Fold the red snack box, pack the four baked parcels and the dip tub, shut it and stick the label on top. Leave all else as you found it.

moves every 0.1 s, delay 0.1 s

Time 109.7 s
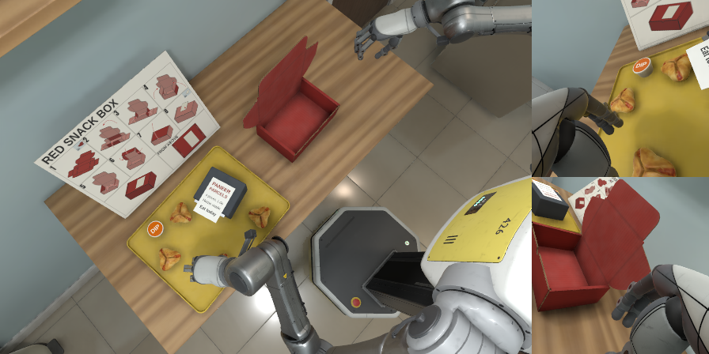C575 R576693393486599500401486500038t514524634i525577635m506578635r488579631e695652382 L463717241500600493600500496098t509507634i525393636m507393636r488448607e531711181

Lr501501485
Lr500500496
L500501499t500497501i500502501m500502500
L500508499t501494501i500506501m500505500
L501517499t501491501i500509501m500508500
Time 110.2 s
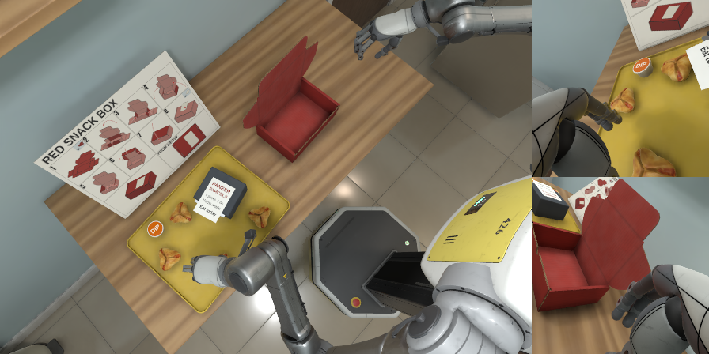C575 R576693393486599500401486500038t514524634i525577635m506578635r488579631e695652382 L463717241500600493600500496104t509509633i526388635m507388636r489457572e531711181

L501521499t502490500i500508499m500510500e509503495
L500522499t501492500m500510500e509502495
L500521499t500498500m500504500e509503496
L501520499t500498500i500498499m500503500e509503498
L501513499i500502500
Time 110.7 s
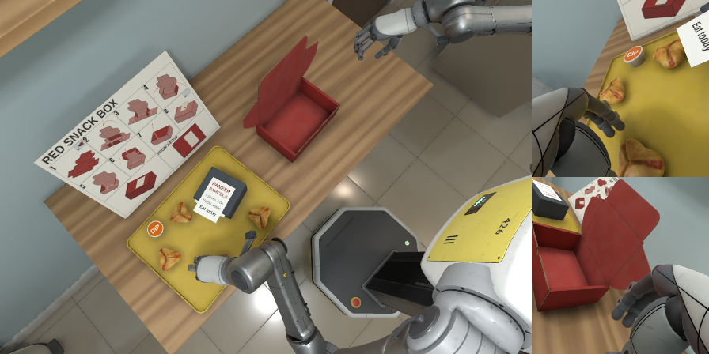C575 R576693393486599500401486500038t514524634i525577635m506578635r488579631e695652382 L463727242500600493600500496080t511497634i526400635m507401636r489457571e536712178

Lt500497500r500500499
Lt500502500i500501500r500499500
Lt500499500i500503500m500502500r500499500
Lt501495500i500506500m500506500r500500501
Lt501491500i500509500m500509500
Lt502491500i500510500m500510500
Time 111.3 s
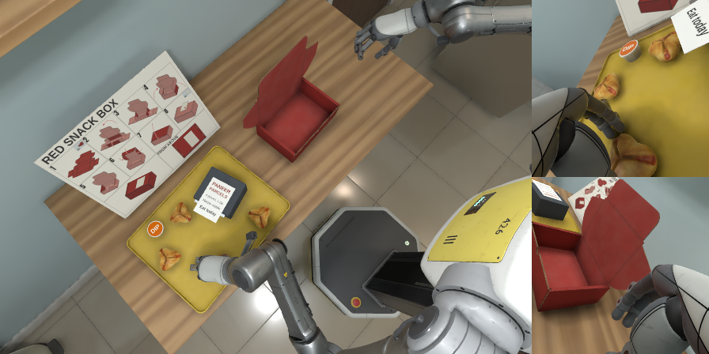C575 R576693393486599500401486500038t514524634i525577635m506578635r488579631e695652383 L463731241500600493600500496074t511494634i525405635m507404636r489456571e538713178

Lt502491500i500510500m500510500
Lt501497500m500510500
Lt500501500i500501500m500504500
Lt500496500i500501500m500500499r500500499
Lt501489499i499502500m500501499r500500497
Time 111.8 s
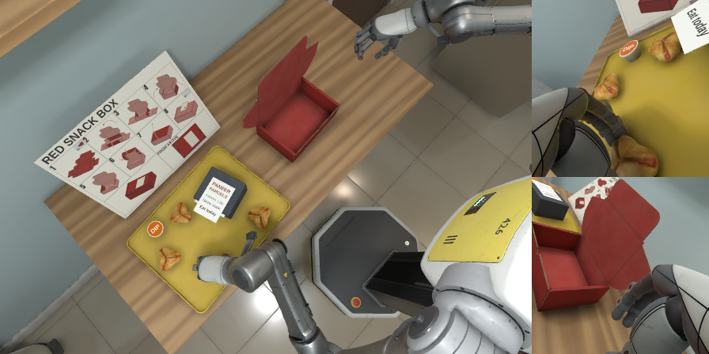C575 R576693393486599500401486500038t514524634i525577635m506578635r488579631e695652383 L463731241500600493600500496058t512490634i526414636m507416636r489457572e538713178

Lt501486499i499504500m500503499
Lt501488499m500504499r500500497
Lt501488499i500508499m500507499r500500497
Lt501488499r500500497
Lt501488499r500500497
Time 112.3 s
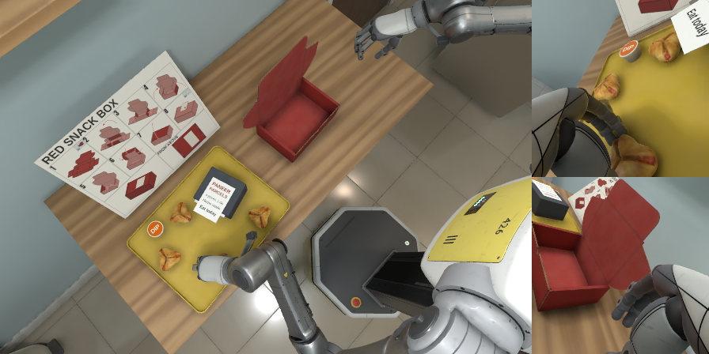C575 R576693393486599500401486500038t514524634i525577635m506578635r488579631e695652383 L463731242500600493600500496055t513486634i526414636m507416636r489456567e538713178

Lt501488499r500500497
L501498499t501488499r500499497
L501490499t501488499r500499497
L500480499t501488499
L500468499t501488499r500499498
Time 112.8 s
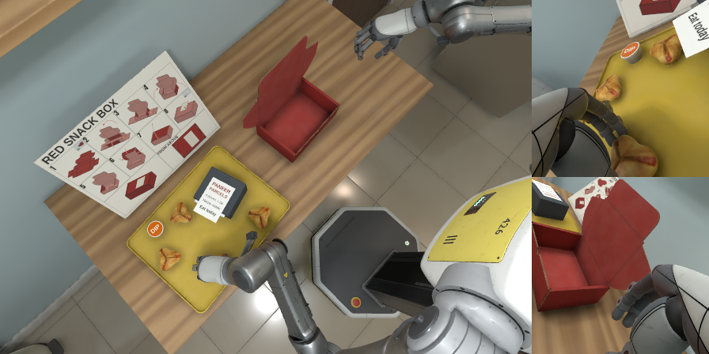C575 R576693393486599500401486500038t514524634i525577635m506578635r488579631e695652383 L463728241499600493600500496054t513486634i526414635m507417636r489455562e537712178

L501459500t501488499
L504456506500503500500t501488499r500499499
L508459514499507500500t501488499r500499499e473491513
L515473524499512500500t501488499e479493513
L520487533499516500500t501488499e486497513
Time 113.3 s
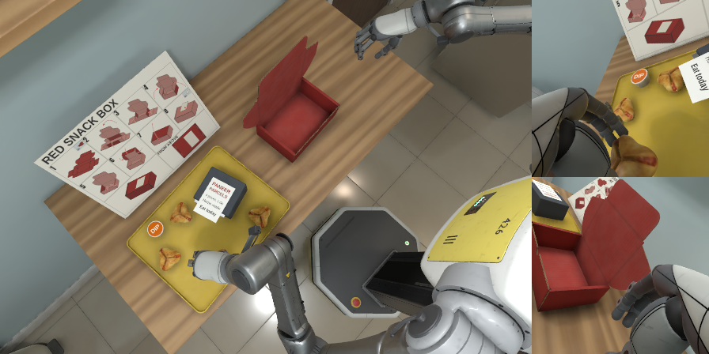C575 R576693393486599500401486500038t514524634i525577635m506578635r488579631e695652383 L465709245498600493599501490054t513486634i526414635m507417636r489454560e527710183

L523496538499518500500t501488499
L524498539500519501500t501488499
L524500539500520501500t501488499
L524500538500520500500t501488499
L523500538500520500500t501488499
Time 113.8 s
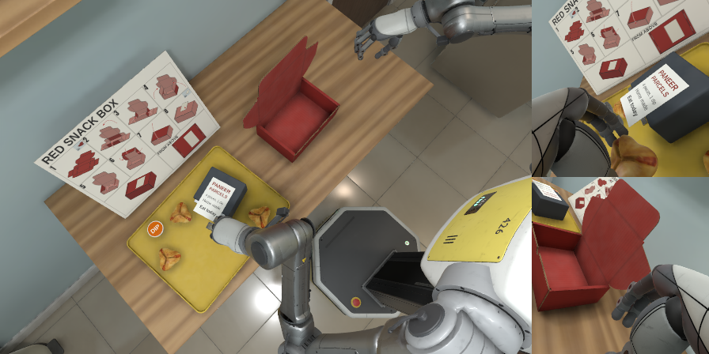C575 R576693393486599500401486500038t514524634i525577635m506578635r488579631e695652382 L477707265494599492591502458054t513486634i526414635m507417636r489454560e523709189

L523500539500519500500t501488499
L524500539500519500500t501488499
L524500539500519500500t501488499
L523501538500520500500t501488499
L523501537500520500500t501488499e490497519
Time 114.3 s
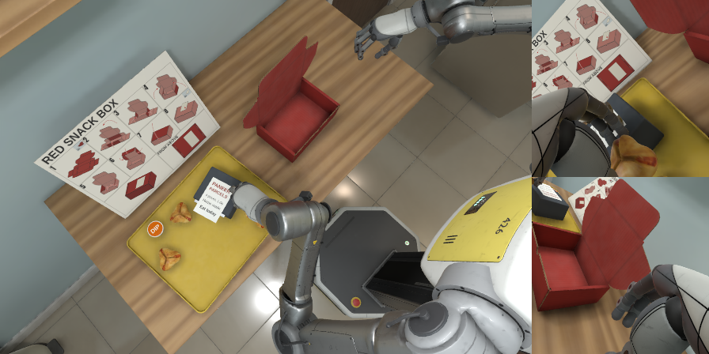C575 R576693393486599500401486500038t514524634i525577635m506578635r488579631e695652382 L489708285491599493572502430054t513486634i526414635m507417636r489454560e519709200

L523500538501519500500t501488499e490496521
L523500538501519501500t501488499
L523500538500519501500
L524500538500519500500
L524500538500519500500
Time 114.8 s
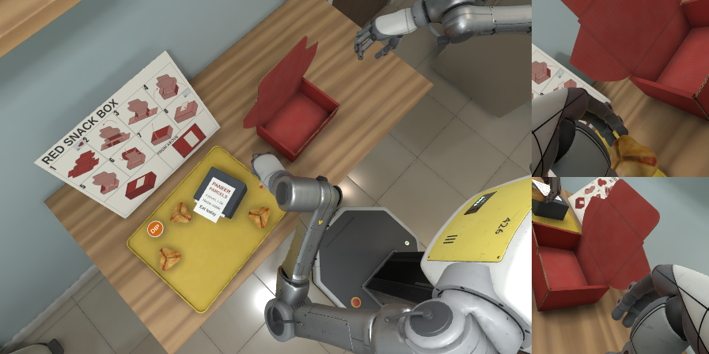C575 R576693393486599500401486500038t514524634i525577635m506578635r488579631e695652382 L500708305487599495544501410054t513486634i526414635m507417636r489454560e514707211

L523500538500520500500
L523500538500520500500
L523500537501519500500
L523500537501519500500
L523499538500519500500
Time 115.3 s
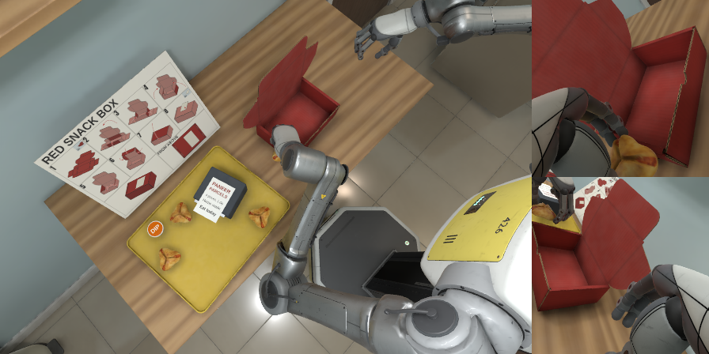C575 R576693393486599500401486500038t514524634i525577635m506578635r488579631e696652382 L512709326485599499511501401054t513486634i526414635m507417636r489454560e510704226

L523499538500519500500
L522500536501518500500
L513499522501512500500
L505499507
L500499499
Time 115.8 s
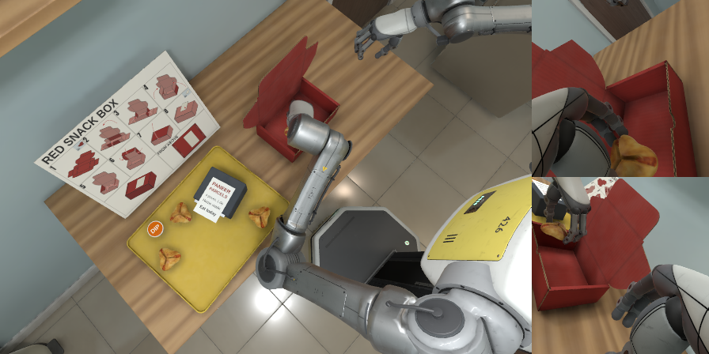C575 R577693394486599500401486500038t514524634i525577635m506578635r488579631e696652382 L522709342484599502484499401054t513486634i526414635m507417636r489454560e508699240

hold
hold
hold
L500518499501501500500
L499535499
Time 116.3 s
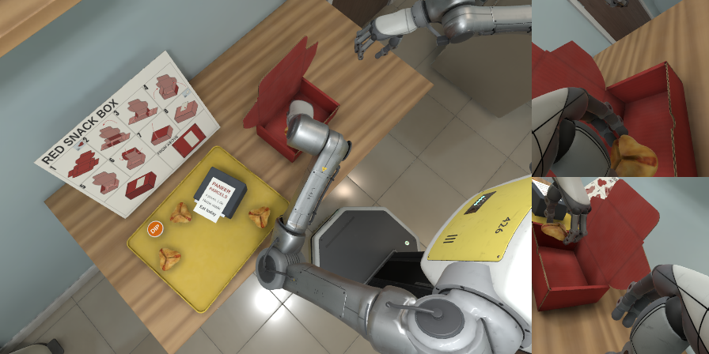C575 R577693393486599500401486500038t514524634i525577635m506578635r488579631e696652382 L521709342485599503484500401054t513486634i526414635m507417636r489454560e508699240

L499541498
L500535499
L500531499
L500526498t501491499i499505499m500504499
L500514498500500500500t500497500i499502500m500501500
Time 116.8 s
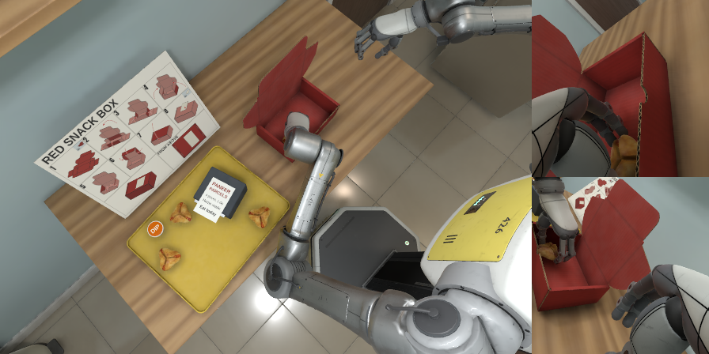C575 R576693393486599500401486500038t514524634i525577635m506578635r488579631e696652382 L521728342485599503483500401054t513486634i526414635m507417636r489454560e513705234

L500505498t500501500i500499500m500499500
hold
Li500499500m500499500
Lt500501500i500499500m500499500
Lt500502500i500497500m500497500
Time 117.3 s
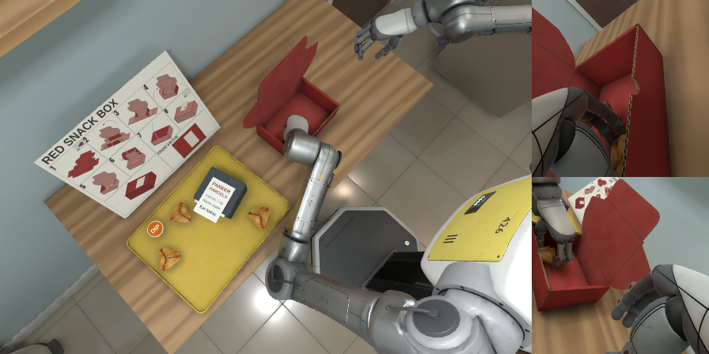C575 R576693393486599500401486500038t514524634i525577635m506578635r488579631e696652382 L521731342485599503483500401058t512488634i526413635m507415636r489454560e514706233

Lt500503500i500496500m500497500
Lt500502500i500498500m500497500r500501501
Lt500499500m500497500r500502505
Lr500502508
Li499500500r500501508
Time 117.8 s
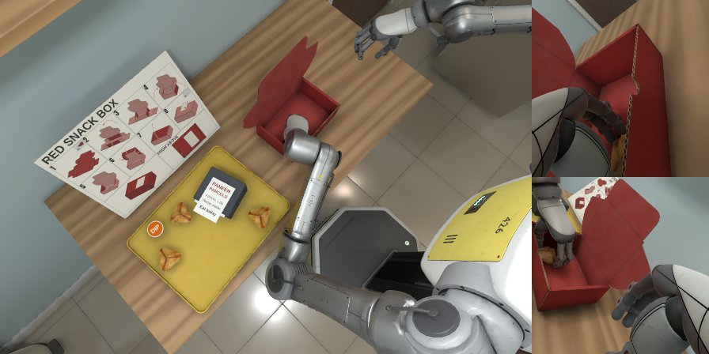C575 R576693393486599500401486500038t514524634i525577635m506578635r488579631e696652382 L521731342485599503483500401064t512490634i526409635m507411636r489456563e514706233

Lt500499500r500501506
hold
hold
L500479499
L500459499
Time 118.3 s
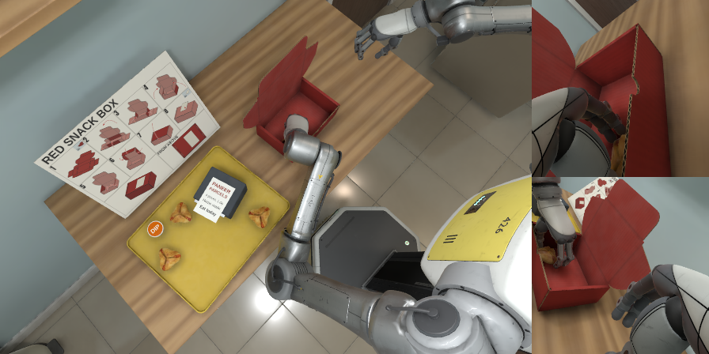C575 R576693393486599500401486500038t514524634i525577635m506578635r488579631e696652382 L521730342485599503483500401063t512489634i525409635m507410636r489457571e514706233

L496450496
L489454491t500502500i500498500m500497500
L475467482500499500500t499505500i500495500m500494500
L463482473500497499500t499507500i500493500m500493500
L455493467499497499500
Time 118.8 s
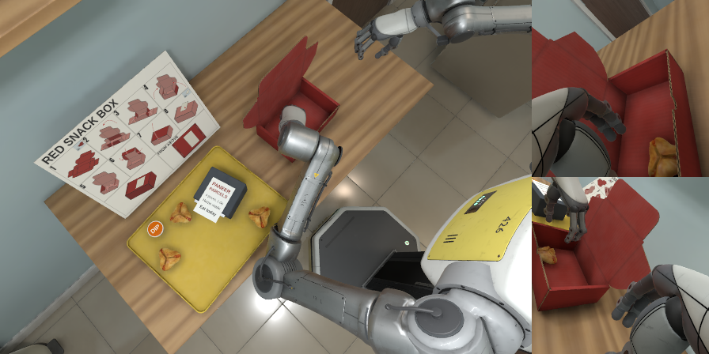C575 R577693393486599500401486500038t514524634i525577635m506578635r488579631e696652382 L514710337485599503484501401070t512492634i525406635m507406636r489457571e506699235

L454496466499497499500
L454497467500497499500e488492467
L455497468500497499500
L454498467500497500500
L454497467500497500500
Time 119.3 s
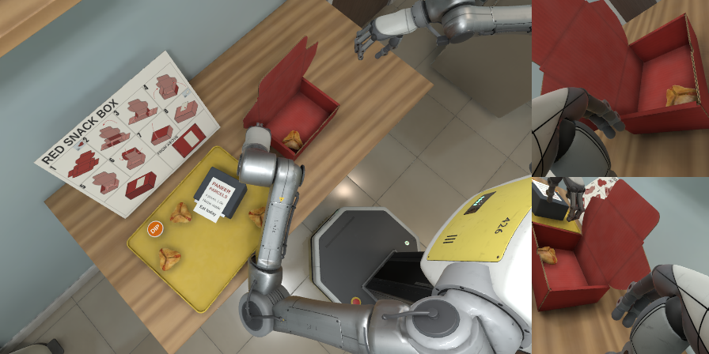C575 R576693393486599500401486500038t514524634i525577635m506578635r488579631e696652382 L491708321486599502489500401078t511496634i525402635m507402636r489457571e499694217

L454497467500497499500
L454497467500497499500
L454498466499496500500
L455497467499496500500e494487479
L456497467500497499500e495488481
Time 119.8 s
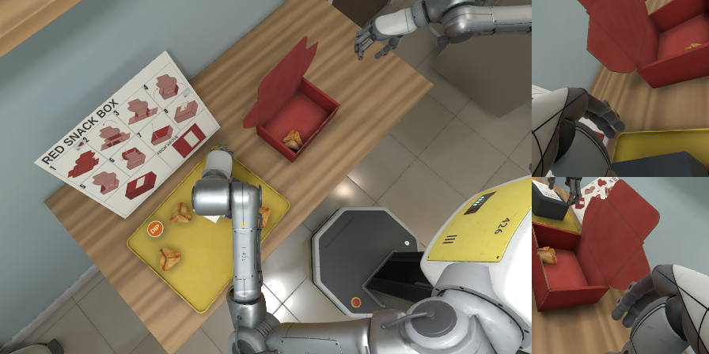C575 R576693393486599500401486500038t514524634i525577635m506578635r488579631e696652382 L467707304487599501495500400078t511496634i525402635m507402636r489457571e494687201

L455497468500497499500e495487483
L454497468500497500500
L455498468500497500500
L456502468500497500500
L460508470500497500500
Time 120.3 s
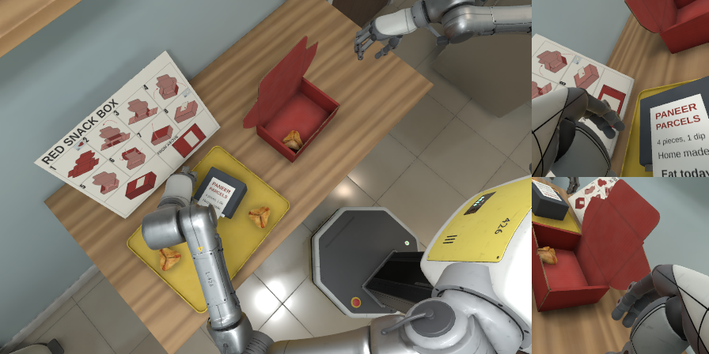C575 R576693393486599500401486500038t514524634i525577635m506578635r488579631e696652382 L443707288489599501500501400078t511496634i525402635m507402636r489457571e491680192

L473521479
L487531490
L497525497
hold
L502500499
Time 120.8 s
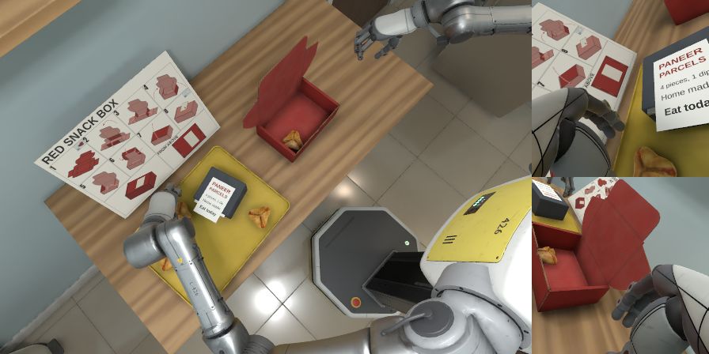C575 R576693393486599500401486500038t514524634i525577635m506578635r488579631e696652382 L433717281489599500502501400078t511496634i525402635m507402636r489457571e492680190

hold
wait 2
L501499500
hold
L501498500
hold
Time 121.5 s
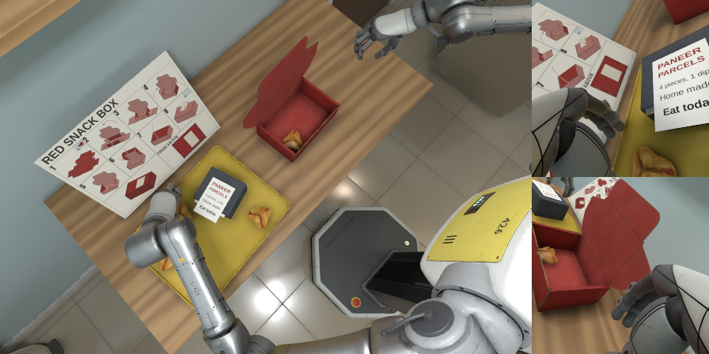C575 R576693393486599500401486500038t514524634i525577635m506578635r488579631e696652382 L433717281489599500502500400078t511496634i525402635m507402636r489457571e492680189

hold
hold
L501508499
L501517499
L501522500
L501521500
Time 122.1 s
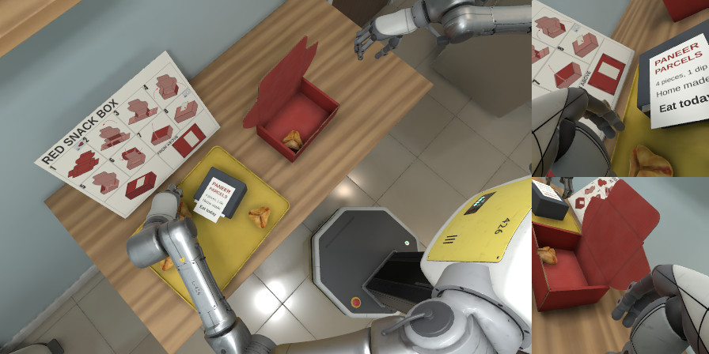C575 R576693393486599500401486500038t514524634i525577635m506578635r488579631e696652382 L433720281489599500502500400078t511496634i525402635m507402636r489457571e493681190

L501521499
L501520499
L501512499
L501504500
hold
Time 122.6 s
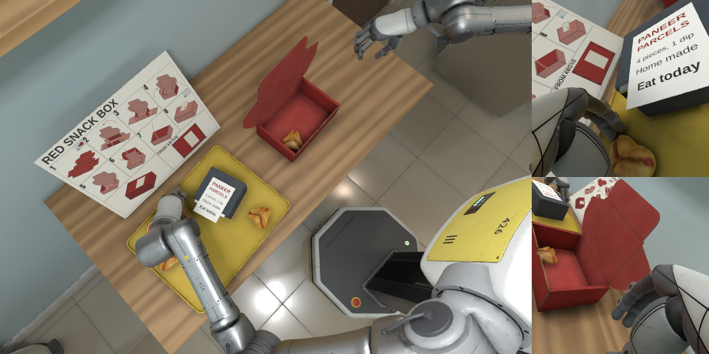C575 R576693393486599500401486500038t514524634i525577635m506578635r488579631e696652382 L433731281489599500502501400078t511496634i525402635m507402636r489457571e495685191

Li500502500m500502500
Lt501496500i500505500m500505500
Lt501493500i500509500m500508500
Lt502490500i500510500m500510500
Lt502490500i500511500m500511500
Lt502490500i500510500m500511500
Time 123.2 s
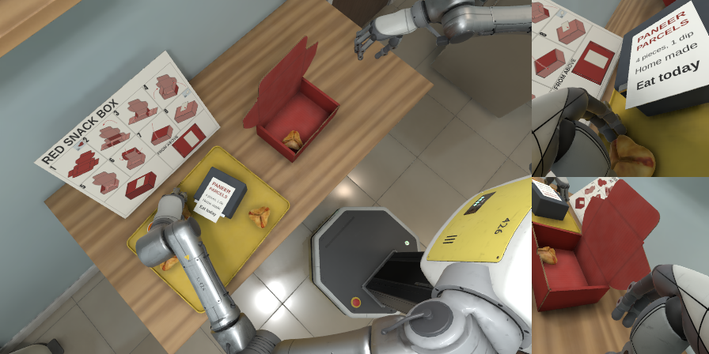C575 R576693393486599500401486500038t514524634i525577635m506578635r488579631e696652382 L433731281489599500502501400063t512490634i525411635m507411636r489457571e495685191

Lt500500499i500499500m500501499
Lt500494500i499500500m500501499r500500499
Lt501489499i499502499m500503498r500500497
Lt501488499i500504499
Lt501488499i500507500m499508499r500500497
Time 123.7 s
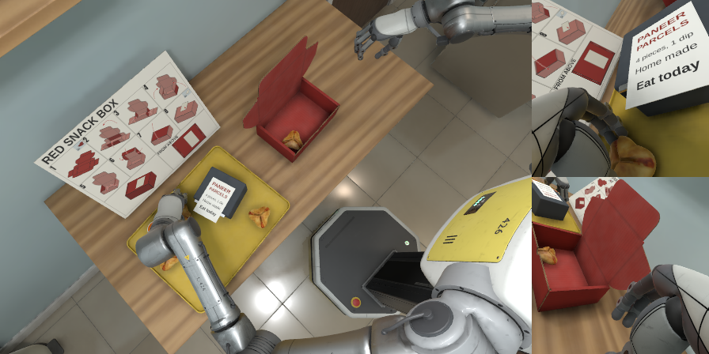C575 R576693393486599500401486500038t514524634i525577635m506578635r488579631e696652382 L433731281489599500502501400057t512487634i525414635m507414636r489457570e495685191

Lt500488499i500507500r500500497
Lt500489499r500500497
Lt500488499r500500497
Lt500488499r500499497
L501498499t500488499r500499497
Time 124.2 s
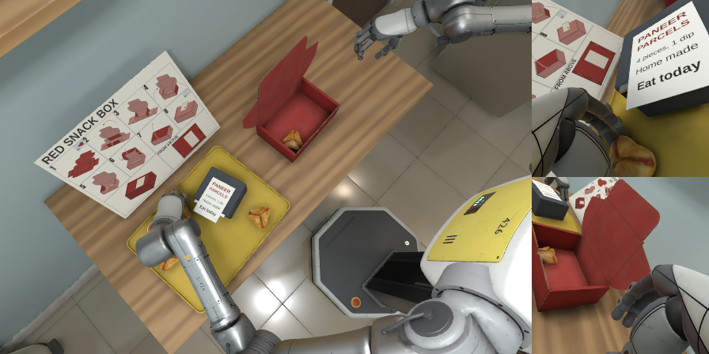C575 R576693393486599500401486500038t514524634i525577635m506578635r488579631e696652382 L433731281489599500502501400054t513486634i526415636m506416636r489457565e495685191

L501491499t500488499
L500480499t500488499r500499498
L500467499t500488499i499506499m501506499
L502458500t500488499r500498499
L507455504t500488499
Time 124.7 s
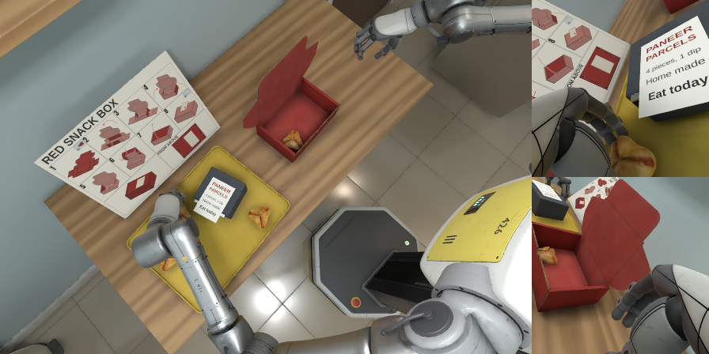C575 R576693393486599500401486500038t514524634i525577635m506578635r488579631e696652382 L433724281489599500502500400054t513486634i526416636m506416636r489455561e494683190

L515458509500502500500t500488499e492490504
L528472518500505501500t500488499
L540486526500507501500t500488499
L546495531500507501500t500488499
L548497531500507502500t500488499
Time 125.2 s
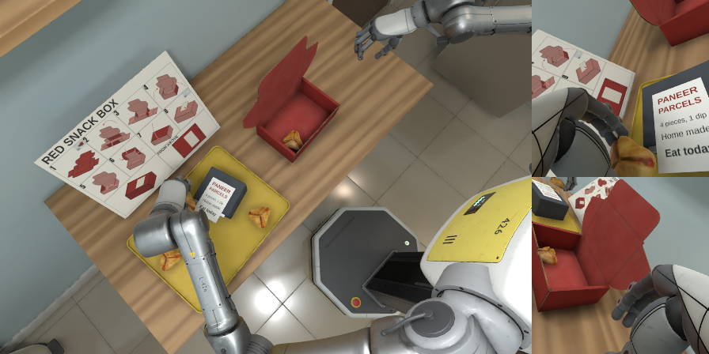C575 R576693393486599500401486500038t514524634i525577635m506578635r488579631e696652382 L443707288487599501496501400054t513486634i526416635m507416636r489454560e491679191

L548499531501508502500t500488499
L547499530501508501500t500488499
L548499531501508501500t500488499
L547498530501508502500t500488499e505514526
L548499530501508502500t500488499
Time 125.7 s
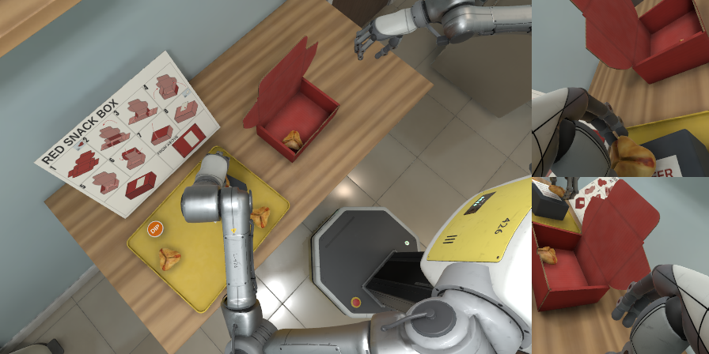C575 R576693393486599500401486500038t514524634i525577635m506578635r488579631e696652382 L468707304484599503483501401054t513486634i526416635m507416636r489454560e493685199

L547499531501508501500t500488499
L545499533501508501500t500488499
L543500535501508501500t500488499
L540500539501508502500t500488499
L536501542501508502500t500488499
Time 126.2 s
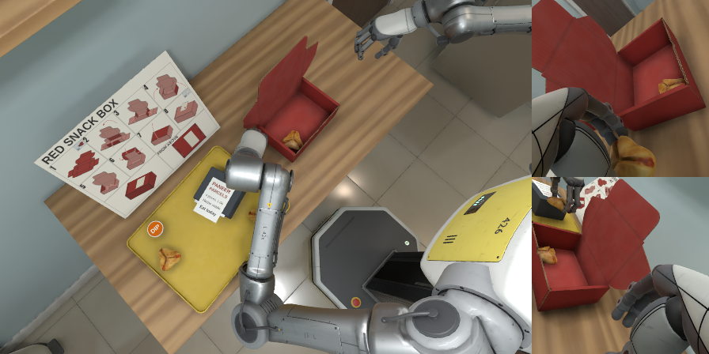C575 R576693393486599500401486500038t514524634i525577635m506578635r488579631e696652382 L491707321482598507469501405054t513486634i526416635m507416636r489454560e495690214

L530502545501507502500t500488499
L527503547501507501500t500488499e510501549
L524503549501508502500t500488499e511498549
L521502546501508502500t500488499
L513501529t500488499
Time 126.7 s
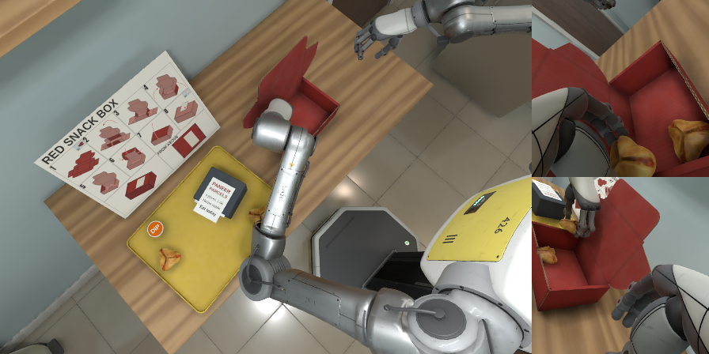C575 R576693393486599500401486500038t514524634i525577635m506578635r488579631e696652382 L507708346479597510457500410054t513486634i526416635m507416636r489454560e499691239

L505500510t500488499
Lt500488499
L499498497t500488499
L499499498501500500500t500488499
L500499499t500488499
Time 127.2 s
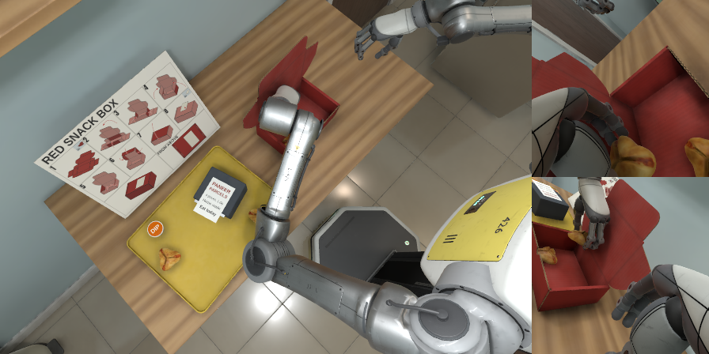C575 R576693393486599500401486500038t514524634i525577635m506578635r488579631e696652382 L510709353479597511453500412054t513486634i526416635m507416636r489454560e501690246

L500509499t500488499
L500526498t500488499
L500538498t499488499
L500537498t499488499
L500532498t499488499m500505499
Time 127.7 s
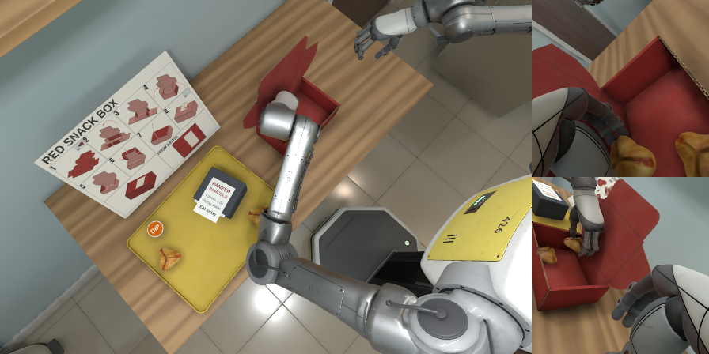C575 R577693393486599500401486500038t514524634i525577635m506578635r488579631e696652382 L510718354479597511453500412054t513486634i526416635m507416636r489454560e503693243

L500528499t499488499
L500520499t500494500i499503500m500503500
Lt500501500i500501500m500501500
L500501498i500499500m500499500
hold
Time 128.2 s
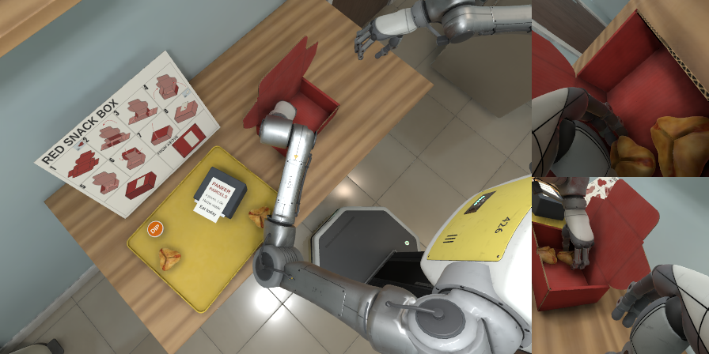C575 R576693393486599500401486500038t514524634i525577635m506578635r488579631e696652382 L510730354479597511453500412055t512487634i526416635m507416636r489454560e507697241

Lt500500499i500499500m500499500
Lt500501500i500498500m500499500
Lt499503500i500496500m500496500
Lt499503500i500495500m500496499
Lt500501500i500497500
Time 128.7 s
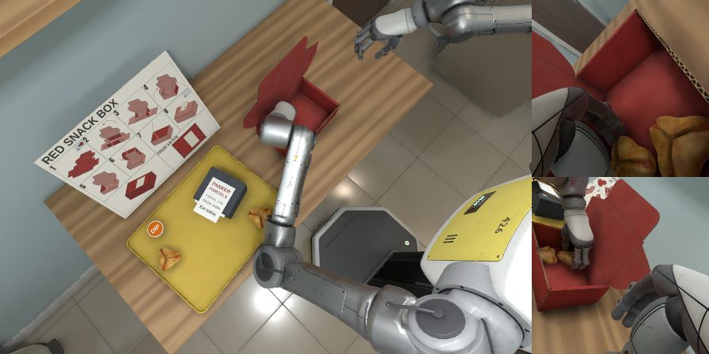C575 R576693393486599500401486500038t514524634i525577635m506578635r488579631e696652382 L510730354479597512453500412061t512490634i526413635m507413636r489454560e507697241

Lt500499500m500498500r500502505
Lt500498500m500499500r500501506
Lr500501506
Li499500500r500501506
Lt500499500
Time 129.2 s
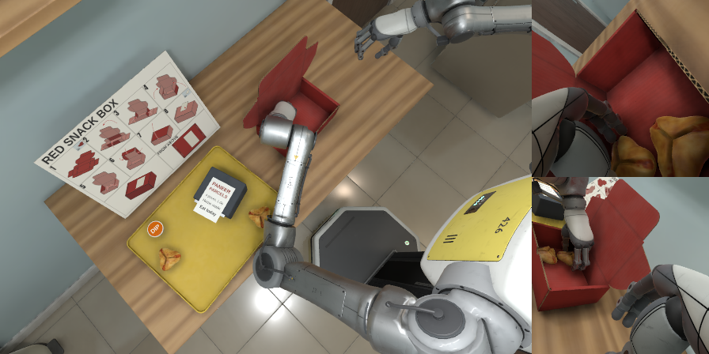C575 R576693393486599500401486500038t514524634i525577635m506578635r488579631e696652382 L510730354479597512453500412064t512490634i526410635m507410635r489455566e507697241

Lr500501503
hold
hold
hold
L500499498
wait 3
L500478499
L500457498
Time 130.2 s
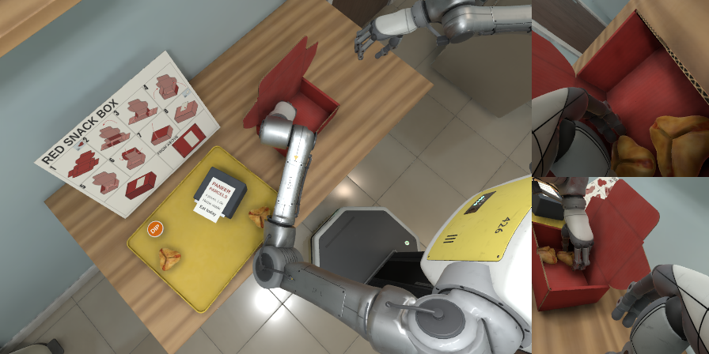C575 R576693393486599500401486500038t514524634i525577635m506578635r488579631e696652382 L510730353479597512453500412063t512489634i525410635m507410635r489457571e507697241

L499447492500498500500
L497454481500495499500t500502500i500498500m500498500
L493468465500491498500t499505500i500495500m500495500e493500480
L490484450499487496500t499507500i500493500m500493500
L489493442499484496500
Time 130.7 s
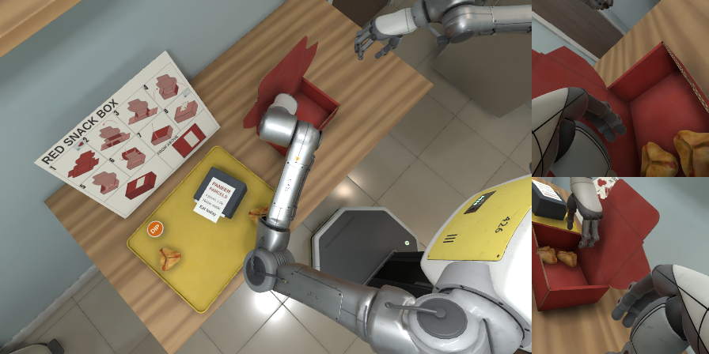C575 R577693393486599500401486500038t514524634i525577635m506578635r488579631e696652382 L509710346479597511459501409067t512491634i525407635m507407635r489457571e501693238

L489496440499483496500
L489497441499483496500
L489497441498483496500
L489497441498484497500
L489498441498484496500e511505452
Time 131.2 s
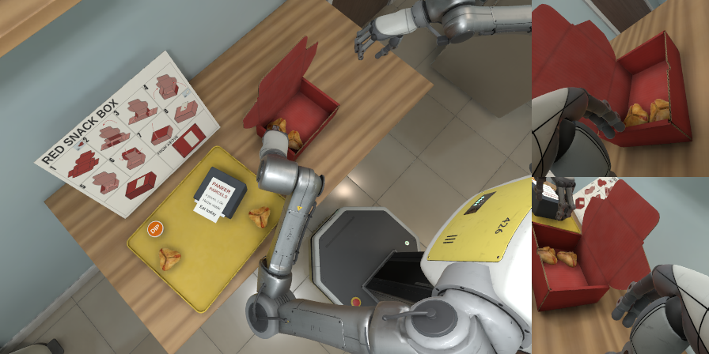C575 R577693393486599500401486500038t514524634i525577635m506578635r488579631e696652382 L503707317484599505487503401077t511496634i525402635m507402635r489457571e503699213

L488497441499483496500e514504452
L488498441499483496500e516501451
L489501442498484497500e518498451
L490507446498485497500e522499453
L493522461498489498500
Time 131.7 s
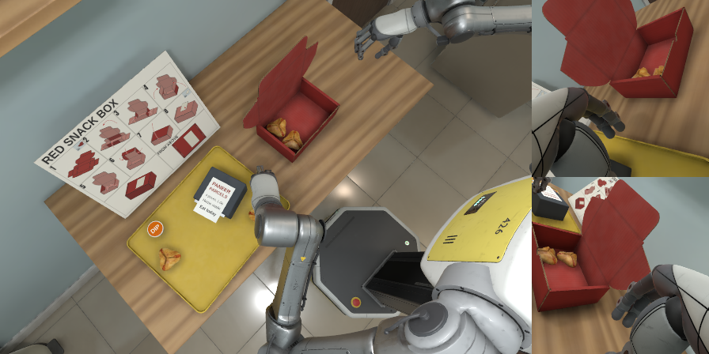C575 R576693393486599500401486500038t514524634i525577635m506578635r488579631e696652382 L497707287490599500516502401077t511496634i525402635m507402635r489457571e511700186

L497533479499494499500
L499526492
L500511497
hold
hold
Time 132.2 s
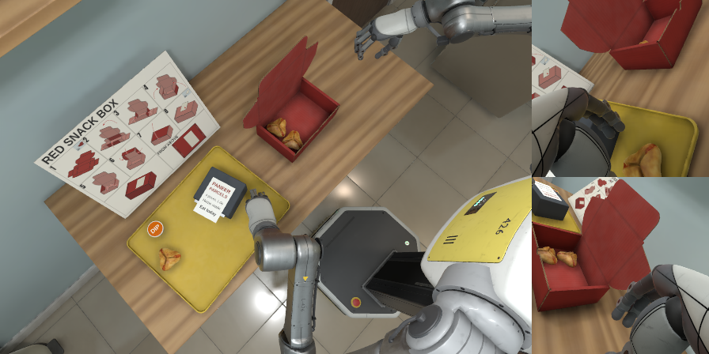C575 R576693393486599500401486500038t514524634i525577635m506578635r488579631e695652382 L496717277492600498526501404077t511496634i525402635m507402635r489457571e521702175

L501507498
L500516499
L500522499
L500522499
L501522499
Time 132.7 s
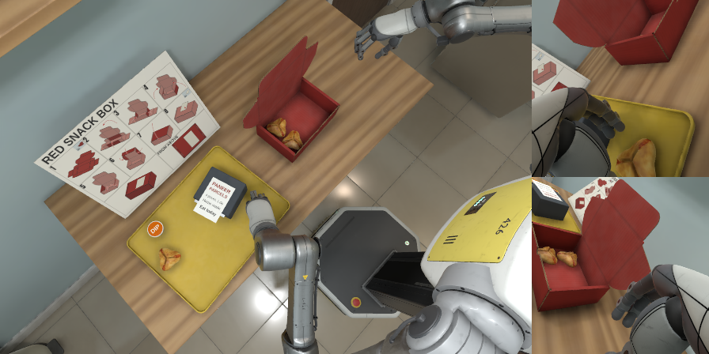C575 R576693393486599500401486500038t514524634i525577635m506578635r488579631e695652382 L495723277492600498527500404077t511496634i525402635m507402635r489457571e524704174

L501520499
L501512499
hold
hold
Lt500498500i500502500m500502500
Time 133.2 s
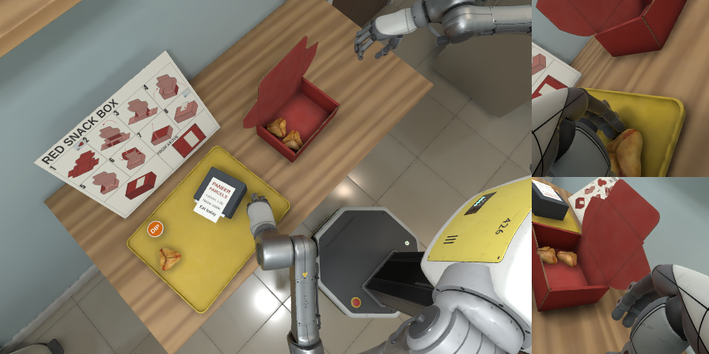C575 R576693393486599500401486500038t514524634i525577635m506578635r488579631e695652382 L496731277492600498526500404077t511495634i525402635m507402635r489457571e528705173

Lt501495500i500505500m500505500
L500500499t501492500i500508500m500508500
Lt502490500i500510500m500510500
Lt502489500i500511500m500511500
Lt500501500i500507500m500503500
Lt500496500i500500499m500500499
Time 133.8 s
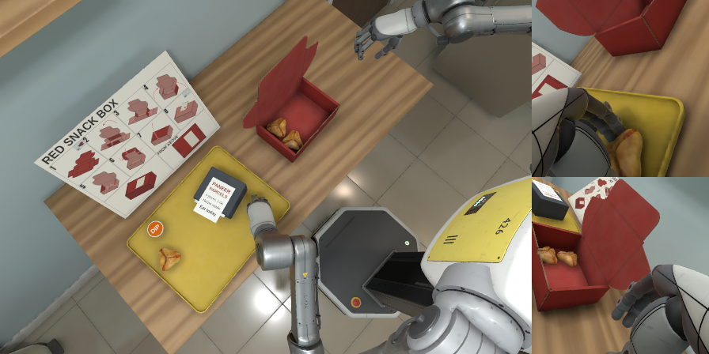C575 R576693393486599500401486500038t514524634i525577635m506578635r488579631e695652382 L495731277492600498526500404059t512488634i525412636m507412636r489457571e528705173

Lt501490499i500500499m500501499r500500497
Lt501486499i500501500m500503499
Lt501489499i499504500m500505499r500500497
Lt500489499i499508500m500508499r500500497
Lt500489499r500500497
